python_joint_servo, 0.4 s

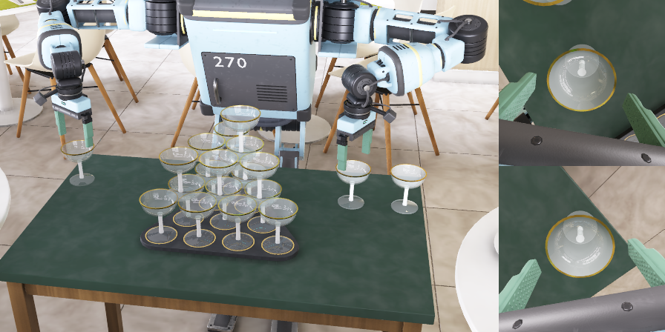R joints 125 99 -111 131 -101 81 -118, 312 -450 138, 0 -2 -100, -50 -87 1, 106. L joints 124 77 -114 141 77 -78 126, 318 311 138, 0 1 -100, 87 -50 -1, 106. Torso joints 404. Base. Camera 1907 310 960, -87 -15 -48, -17 99 -1
right.servo_j([2.177, 1.728, -1.943, 2.279, -1.756, 1.414, -2.051])
right.gripper.move(0.106)
left.servo_j([2.168, 1.338, -1.998, 2.463, 1.352, -1.368, 2.193])
left.gripper.move(0.106)
torso.move(0.404)
base.move(0.000, 0.000, 0.000)

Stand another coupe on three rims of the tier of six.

right.servo_j([2.176, 1.727, -1.943, 2.279, -1.756, 1.414, -2.051])
left.servo_j([2.134, 1.328, -2.010, 2.451, 1.313, -1.343, 2.201])
